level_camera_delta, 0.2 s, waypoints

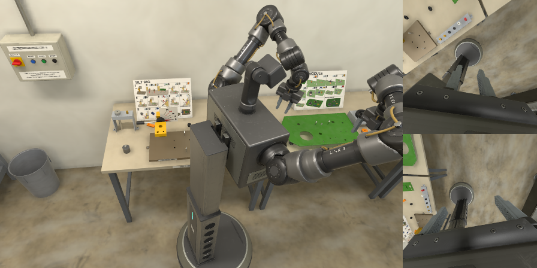R 640 689 664, 0 100 0, 39 0 -92, 110. L 417 800 974, -11 99 2, 79 10 -61, 36. Base. Camera 1341, 2 71 70, 100 -3 0

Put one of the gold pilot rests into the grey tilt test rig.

R500500499 L483535515504468505500 B500500500
